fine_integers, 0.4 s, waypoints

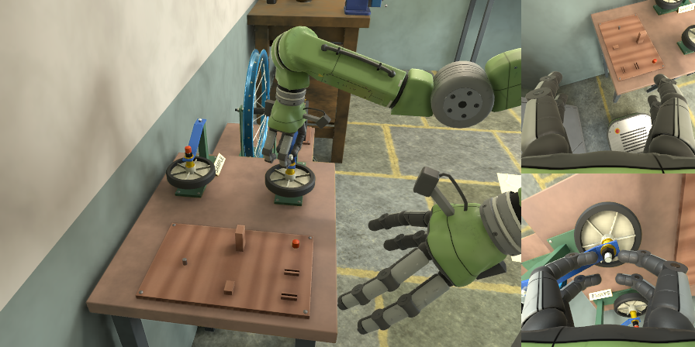R 500 -268 855, 8 -2 -100, 28 96 0, 25, tips 18 -20 130, 18 21 131, -18 18 130, -18 -18 129. L 341 133 957, 69 -17 -70, -28 -96 -5, 126, tips 18 74 147, 18 -74 147, -18 -74 147, -18 74 147. Base. Camera 420 490 1333, 14 -82 -56, -99 -17 -1
50037,-26808,85513,4281,30318,-210,2515,1777,-2048,13014,1842,2066,13102,-1842,1784,12976,-1842,-1790,12945,34108,13346,95693,28037,-4369,11826,12610,1842,7399,14658,1842,-7409,14653,-1842,-7409,14653,-1842,7407,14654,0,0,0

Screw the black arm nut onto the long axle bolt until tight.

50082,-26309,85509,224,30614,-47,2520,1877,-2040,13014,1842,2092,13096,-1842,2000,13054,-1842,-2009,13068,34107,13348,95692,28035,-4373,11845,12610,1842,7402,14656,1842,-7410,14652,-1842,-7410,14652,-1842,7410,14652,-5,-5,1
